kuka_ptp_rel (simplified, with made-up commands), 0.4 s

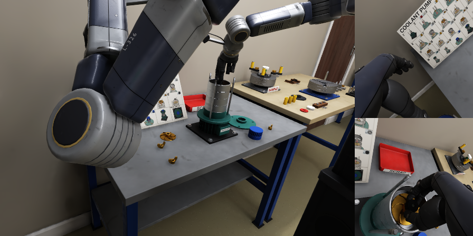R joints 27 82 -108 95 43 -82 108, 521 -128 239, 0 0 -100, 87 -49 0, 17, tips 16 31 124, 24 63 125, 6 63 125, -10 40 63, -21 39 57. L joints 92 41 -67 127 47 -94 8, 382 330 336, 0 0 -100, -100 0 0, 96, tips 15 12 123, 21 -106 124, 4 -106 125, -13 -107 122, -28 -104 102. Torso joints 708. Base. Camera -222 424 491, 80 -40 -43, -41 -91 8

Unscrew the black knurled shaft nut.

R: PTP_REL {A1 12.25, A2 7.70, A3 -8.22, A4 3.00, A5 5.08, A6 39.38, A7 -40.34}
R: GRIP(1.6)
R: SET_thumb({thumb_x -1.3, thumb_y -1.3, thumb_z 1.2})
R: SET_ring({ring_x 0.1, ring_y -0.1, ring_z -2.5})
R: SET_little({little_x -0.6, little_y 0.6, little_z -2.5})
L: PTP_REL {A1 0.44, A2 -0.50, A3 -0.50, A4 -0.08, A5 -0.41, A6 0.31, A7 -0.44}
SET_torso({t1 2.3})
